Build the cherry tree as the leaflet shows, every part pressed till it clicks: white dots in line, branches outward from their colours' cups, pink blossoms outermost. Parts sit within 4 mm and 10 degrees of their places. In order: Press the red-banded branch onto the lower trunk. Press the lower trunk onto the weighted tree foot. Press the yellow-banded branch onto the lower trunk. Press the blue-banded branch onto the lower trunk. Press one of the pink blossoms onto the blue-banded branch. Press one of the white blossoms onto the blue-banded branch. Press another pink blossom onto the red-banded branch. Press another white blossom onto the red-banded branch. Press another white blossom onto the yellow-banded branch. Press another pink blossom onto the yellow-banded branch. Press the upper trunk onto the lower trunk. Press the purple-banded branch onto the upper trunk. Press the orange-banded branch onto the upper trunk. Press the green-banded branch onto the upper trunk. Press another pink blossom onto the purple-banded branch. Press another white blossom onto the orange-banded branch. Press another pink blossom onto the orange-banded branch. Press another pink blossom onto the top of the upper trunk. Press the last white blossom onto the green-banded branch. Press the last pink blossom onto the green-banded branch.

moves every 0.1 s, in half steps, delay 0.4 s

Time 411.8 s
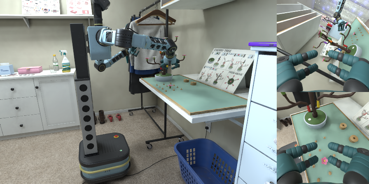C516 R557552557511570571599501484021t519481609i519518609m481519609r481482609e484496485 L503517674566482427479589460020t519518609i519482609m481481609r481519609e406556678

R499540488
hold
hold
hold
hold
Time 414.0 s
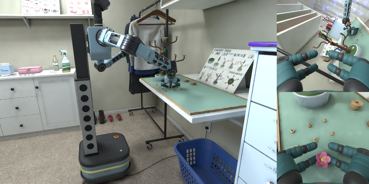C516 R558579557510571570599500486021t519481609i519518609m481519609r481482609e492504491 L503517674566482427479589460020t519518609i519482609m481481609r481519609e406556678

Rt500505500i500495500m500495500r500505500
Rt500505500i500495500m500495500r500505500
Rt500505500i500495500m500501500r500500499
Rt500505500i500495500r500499499
Rt500504500i500495500
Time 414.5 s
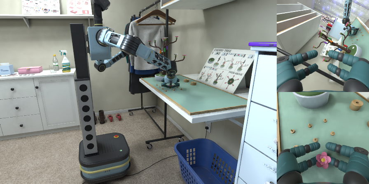C516 R558579557510571570599500486005t519490609i519511609m481513609r481488610e492504491 L503517674566482427479589460020t519518609i519482609m481481609r481519609e406556678

Rt500500499i500499499m500496498r500504498
Ri500499498m500495498
hold
R498494500t500501499i500498498m500496498r500504498
R498472500t500503498i500496497m500493496r500507496
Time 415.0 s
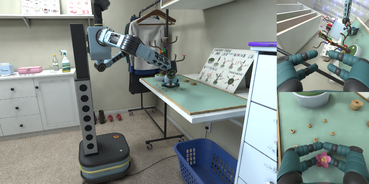C516 R558579557510571570599500486000t519493609i519507609m481513609r481488609e492504491 L503517674566482427479589460020t519518609i519482609m481481609r481519609e406556678

R498442502t500505497i500493495m500490494r500510494
R498408508500498500500t500502499i500498498m500495497r500505497
R497384516t500501500i500499500m500497498r500504498
R497372522
R497368526i500499500r500504498
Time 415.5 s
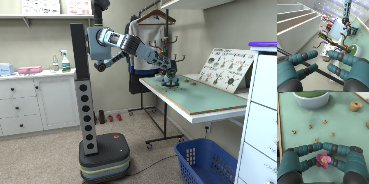C516 R558575557510571570599500486000t519494608i519506608m481512609r481489609e491502490 L503517674566482427479589460020t519518609i519482609m481481609r481519609e406556678

R497368528502498502500t500500499i500499499m500496498
R497368530
R495368532
R495370534500498500500t500501500e514474507
R492370538e518474509
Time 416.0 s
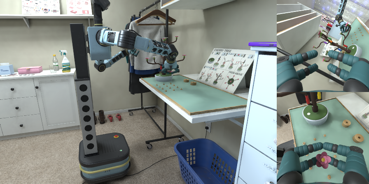C516 R558549561509571570599500487000t519494609i519507608m481512609r481489609e487496486 L503517674566482427479589460020t519518609i519482609m481481609r481519609e406556678

R492372542e523474517
R492374544e529476523
R494374550e537472530
R493378558m500496498
R493386570500502498500
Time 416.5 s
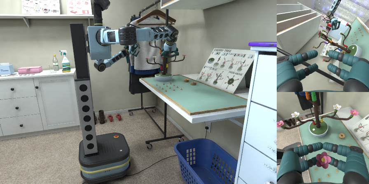C516 R557521569508571570599500488000t519493609i519507608m481512609r481489609e490491488 L503517674566482427479589460020t519518609i519482609m481481609r481519609e406556678

R494408582
R498434590
R499474574
R500504552
R499516524
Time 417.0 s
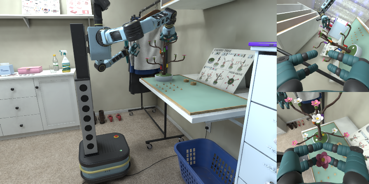C516 R556496582509571570599500487000t519493609i519507608m481512609r481489609e498484496 L503517674566482427479589460020t519518609i519482609m481481609r481519609e406556678

hold
hold
hold
hold
R496502498
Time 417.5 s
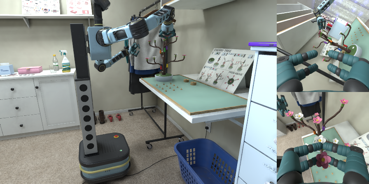C516 R557495593509571570599500487000t519493609i519507608m481512609r481489609e503483502 L503517674566482427479589460020t519518609i519482609m481481609r481519609e406556678

R494506494
R494510494
R494512496
R496512498
R498510500
R498506500
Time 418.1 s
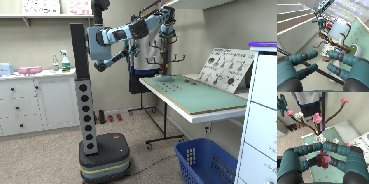C516 R556495592509571570599500487000t519493609i519507608m481512609r481489609e503484501 L503517674566482427479589460020t519518609i519482609m481481609r481519609e406556678

hold
hold
hold
R498500500
hold
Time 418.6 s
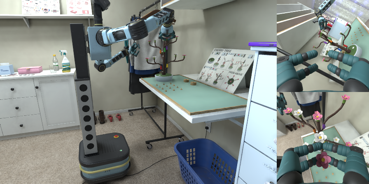C516 R556498592509571570599500487000t519493609i519507608m481512609r481489610e502484500 L503517674566482427479589460020t519518609i519482609m481481609r481519609e406556678

R498502500t500499500i500501500m500498499r500502499
R498502498t500494500i500506500m500501499r500498499
R497502486t500491501i500508501m500503500r500496500
R495502474500502500500t500492500i500508500m500503499r500496499
R494502464i500505500r500496499
R492502464r500498500
R493506474i500501500m500501500
R497510488500500502500
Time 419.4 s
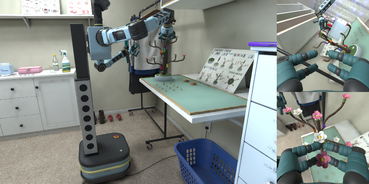C516 R556498591509571570599500487009t519487609i519512609m481514609r481486609e501485499 L503517674566482427479589460020t519518609i519482609m481481609r481519609e406556678

R498518498e496500496
R498522500
Rt500500501i500500501
R500518500i500500502
R502504500
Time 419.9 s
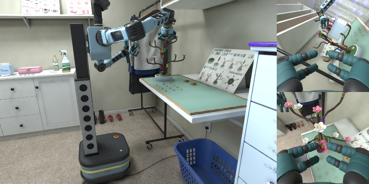C516 R555500585510571570599500486015t519484608i519516608m481516609r481484609e499486496 L503517674566482427479589460020t519518609i519482609m481481609r481519609e406556678

R502490504t500499503
R503488516i500500503
R503492530
R500494536t499500500i500500501
R499494534t500500499i500500499
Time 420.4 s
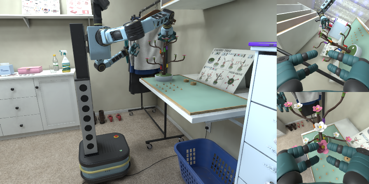C516 R555500585509571570599501486015t519484609i519516608m481516609r481484609e499485496 L503517674566482427479589460020t519518609i519482609m481481609r481519609e406556678

R499490522
R500486510
hold
R498492500
Rr500501499
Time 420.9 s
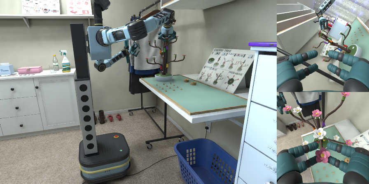C516 R556499591509571570599501486016t518484610i519516610m481516609r481484609e502484500 L503517674566482427479589460020t519518609i519482609m481481609r481519609e406556678

hold
Rm500499500
hold
Rr500502498
Rt500494500i500506500m500505499r500496498
R496504500t500490502i500510502m500512501r500490500
R496512498t500491501m500513501r500488500
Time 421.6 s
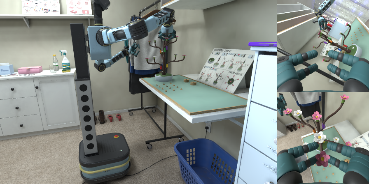C516 R556497592509571570599501486016t519484609i519516609m481516610r481483610e502484500 L503517674566482427479589460020t519518609i519482609m481481609r481519609e406556678

R496514494m500509501r500490500
R497508488i500503500m500503501r500496501
R495502476m500501500r500499501
R493496466
R492480464
R494462464m500500501
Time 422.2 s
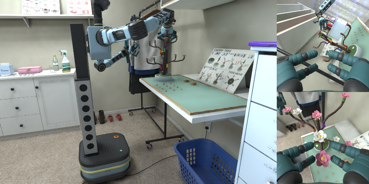C516 R556499591509571570599501486035t519474611i519526611m481526611r481474610e502485499 L503517674566482427479589460020t519518609i519482609m481481609r481519609e406556678

R496454448m500500501
R497458424m500500501
R496468404m500500499
R497478394m500500499
R496484398
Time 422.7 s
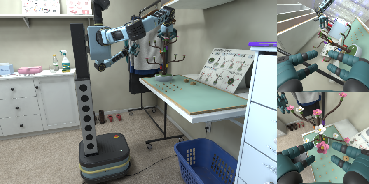C516 R556493581509571570599501486036t519474611i519526611m481526611r481474611e499484496 L503517674566482427479589460020t519518609i519482609m481481609r481519609e406556678

R496490408
R497492428
R496494446
R497496468
hold
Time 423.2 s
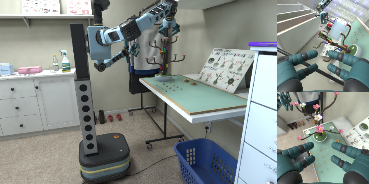C516 R555489560510570570599500486036t519474611i519526611m481526610r481474611e491485489 L503517674566482427479589460020t519518609i519482609m481481609r481519609e406556678

hold
hold
hold
hold
hold
